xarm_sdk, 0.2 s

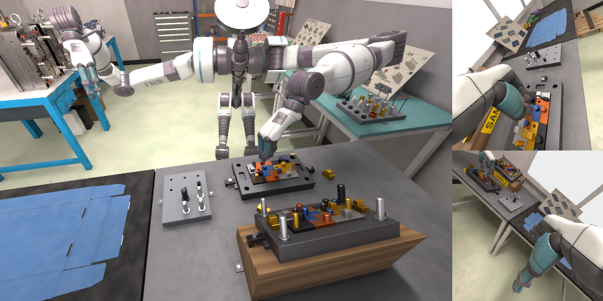R 480 -596 250, 1 0 -100, 90 44 0, 119, tips 21 -14 152, 30 130 154, 6 130 155. L 743 71 109, 3 -2 -100, -72 69 -4, 4, tips 21 -40 154, 24 -76 155, 9 -54 92. Base. Camera 1270 -65 573, -77 -1 -64, 0 100 -1
right.set_servo_cartesian([480.2, -596.3, 249.6, 179.7, 0.4, 116.0])
right.set_gripper_position(850)
right.move_thumb(21.3, -13.6, 151.9)
right.move_index(29.9, 129.6, 153.6)
right.move_middle(5.8, 130.3, 154.5)
left.set_servo_cartesian([742.8, 71.2, 109.1, -177.9, 0.2, -133.7])
left.set_gripper_position(30)
left.move_thumb(21.2, -40.3, 153.6)
left.move_index(23.6, -75.5, 154.9)
left.move_middle(8.8, -54.3, 92.2)
base.move(0.0, 0.0, 0.0)

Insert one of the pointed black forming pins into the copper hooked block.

right.set_servo_cartesian([479.8, -596.3, 249.7, 179.7, 0.4, 116.0])
right.move_thumb(21.2, -13.5, 151.9)
right.move_index(30.0, 129.5, 153.6)
left.set_servo_cartesian([742.2, 69.3, 111.1, -177.9, 0.2, -135.2])
left.set_gripper_position(33)
left.move_thumb(21.3, -40.1, 153.6)
left.move_index(23.5, -76.3, 155.5)
left.move_middle(8.8, -54.4, 92.4)
base.move(0.0, 0.1, 0.0)
